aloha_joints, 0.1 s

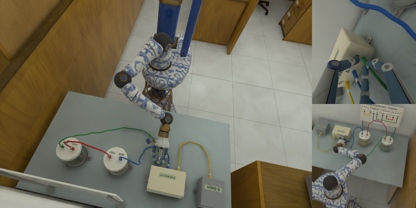R joints 35 97 66 105 11 -66 100, 684 117 48, 87 1 -50, -50 -2 -87, 16, tips 0 -21 146, 8 10 146, -10 10 148. Torso joints 573. Base. Camera 951 82 1102, -52 -4 -85, -19 98 7
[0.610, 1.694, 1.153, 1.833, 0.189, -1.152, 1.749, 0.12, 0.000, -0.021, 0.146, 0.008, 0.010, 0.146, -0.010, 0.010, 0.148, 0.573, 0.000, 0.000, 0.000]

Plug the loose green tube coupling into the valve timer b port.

[0.595, 1.694, 1.161, 1.780, 0.189, -1.120, 1.743, 0.03, 0.000, -0.021, 0.146, -0.008, 0.002, 0.138, 0.003, 0.002, 0.141, 0.573, 0.000, 0.000, 0.000]
